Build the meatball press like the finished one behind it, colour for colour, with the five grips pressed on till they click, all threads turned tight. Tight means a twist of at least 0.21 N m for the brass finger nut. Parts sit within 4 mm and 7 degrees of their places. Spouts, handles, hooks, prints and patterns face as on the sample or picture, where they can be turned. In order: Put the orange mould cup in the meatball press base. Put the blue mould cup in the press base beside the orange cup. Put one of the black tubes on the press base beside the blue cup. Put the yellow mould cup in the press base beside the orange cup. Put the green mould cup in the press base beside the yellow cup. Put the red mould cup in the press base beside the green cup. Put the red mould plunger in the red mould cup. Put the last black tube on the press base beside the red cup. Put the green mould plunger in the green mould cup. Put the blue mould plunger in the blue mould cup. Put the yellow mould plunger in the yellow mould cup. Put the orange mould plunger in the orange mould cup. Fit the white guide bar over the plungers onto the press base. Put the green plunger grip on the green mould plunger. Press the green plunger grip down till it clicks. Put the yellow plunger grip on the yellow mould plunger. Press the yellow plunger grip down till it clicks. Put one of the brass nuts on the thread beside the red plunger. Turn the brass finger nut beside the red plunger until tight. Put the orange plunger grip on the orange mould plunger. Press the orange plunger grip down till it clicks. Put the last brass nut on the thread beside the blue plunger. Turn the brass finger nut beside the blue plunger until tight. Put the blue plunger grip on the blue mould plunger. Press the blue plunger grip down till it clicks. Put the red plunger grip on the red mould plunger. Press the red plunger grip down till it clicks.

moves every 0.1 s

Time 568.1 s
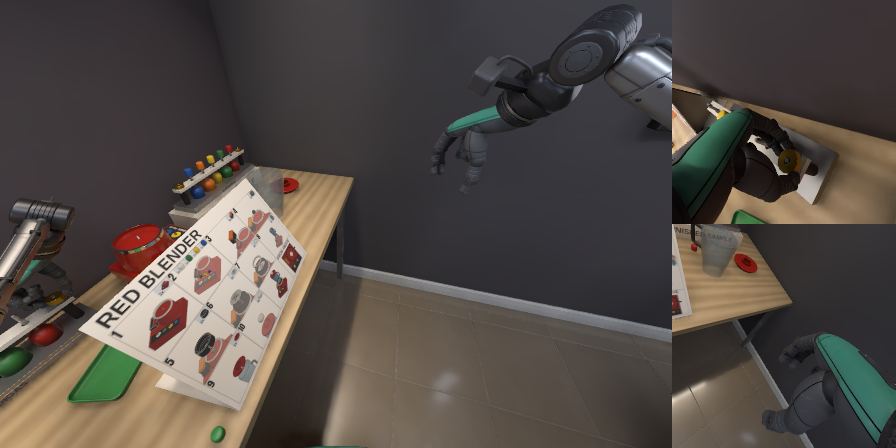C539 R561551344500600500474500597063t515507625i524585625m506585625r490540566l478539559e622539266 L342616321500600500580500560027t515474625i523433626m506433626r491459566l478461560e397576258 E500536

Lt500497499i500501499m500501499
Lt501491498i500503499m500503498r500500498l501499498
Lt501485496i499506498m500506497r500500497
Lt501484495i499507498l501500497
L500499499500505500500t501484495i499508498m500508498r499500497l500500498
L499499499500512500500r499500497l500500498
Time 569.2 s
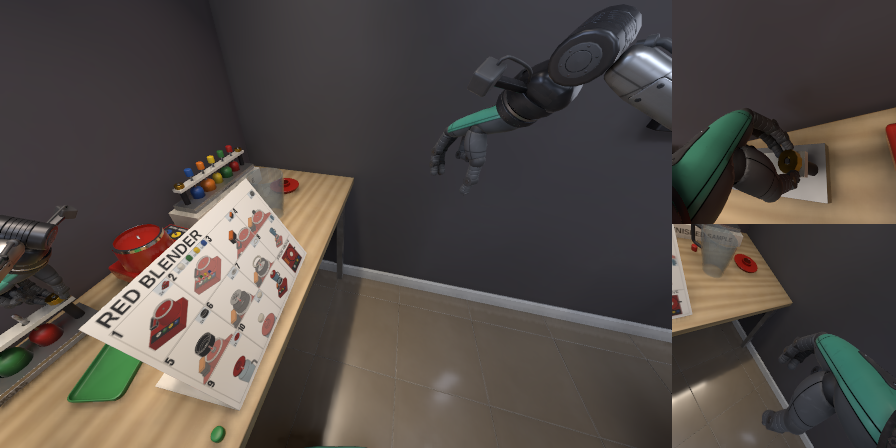C539 R561551344500600500474500597063t515507625i524585625m506585625r490540566l478539559e622539266 L342616321501600500599499513023t516473624i523435625m506435625r490459558l478459553e391578242 E500536

L499499500501530501500l500499498
L499499500500529500500
L499499500500529500500r500499499
L499499500501529500500
L499499500501529500500
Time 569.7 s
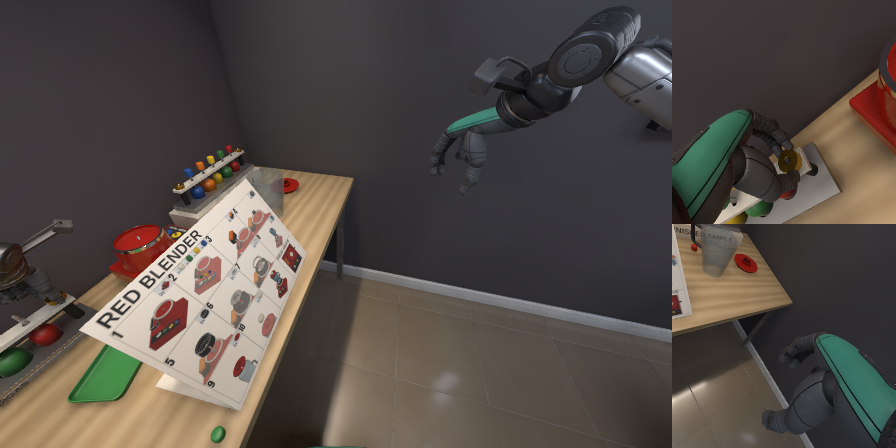C539 R561551344500600500474500597063t515507625i524585625m506585625r490540566l478539559e622539266 L342616321500600500591500459023t516473624i524435625m506435625r490458556l478458551e388576229 E500536

L499499500501529500500t500486496i499505499m500505498r499499499
L499499500501529501500t500484496i499506499e497494484
L499499500501529501500t500483495i499507498m500506498
L499499500500529500500
L499499500500530500500
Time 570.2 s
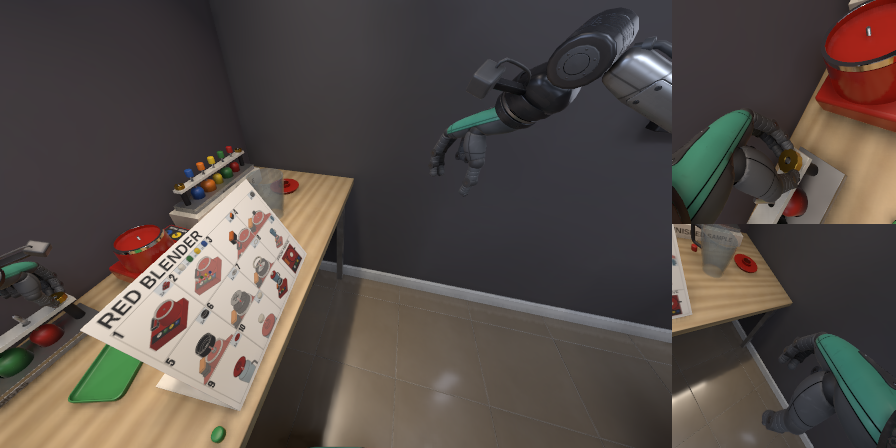C539 R561552344500600500474500597063t515507625i524585625m506585625r490540566l478539559e622539266 L342616321500600500560500420023t516473624i523434625m506435625r490457556l478458551e386574222 E500536

L499499500500530500500
L500499500501530500500
L500499500501529500500
L500499501501529500500t499487496i499506498m500505498
L500500501500529500500t499489498i500505499m500503499
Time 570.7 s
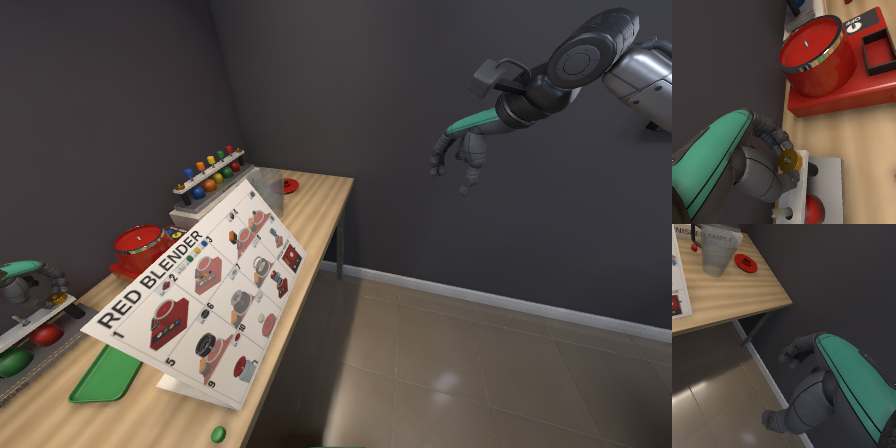C539 R561552344500600500474500597063t515507625i524585625m506585625r490540566l478539559e622539266 L342616321500600500514500401023t516473624i523434625m506435625r490457556l478458551e385572223 E500536

L501500500500526500500
L501500500500521500500t499488497m500504499
L501501500500513500500t500494498i499503499m500502499
Lt501500500i499500500m500501500
L500500500500497500500t501501500i500499500m500499500
